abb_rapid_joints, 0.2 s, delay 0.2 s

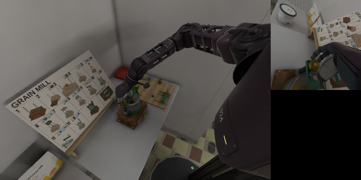R joints 51 63 -78 109 62 -38 7, 452 -182 208, 0 1 -100, 73 69 1, 28, tips 7 19 103, 24 58 105, 2 62 105, -9 36 47, -18 35 43. Torso joints 853. Base. Camera 262 182 742, 22 -63 -74, -96 -29 -4
MoveAbsJ [51.4,62.9,-77.7,109.3,61.9,-37.8,6.9], vmax, fine, tool0;
g_MoveTo 27.6;
Set_thumb [6.6,19.4,102.8];
Set_index [23.5,57.7,104.8];
Set_middle [1.8,61.5,104.9];
Set_ring [-8.6,35.9,47.0];
Set_little [-18.4,35.3,42.7];
Set_torso [852.5];
Set_base [0.0,0.0,0.0];

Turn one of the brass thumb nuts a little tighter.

MoveAbsJ [54.9,66.1,-75.8,113.5,66.2,-41.9,6.4], vmax, fine, tool0;
g_MoveTo 37.5;
Set_thumb [11.6,13.4,103.8];
Set_index [20.1,64.2,104.8];
Set_middle [4.5,64.2,104.9];
Set_ring [-8.5,32.4,53.4];
Set_little [-18.3,33.5,46.6];
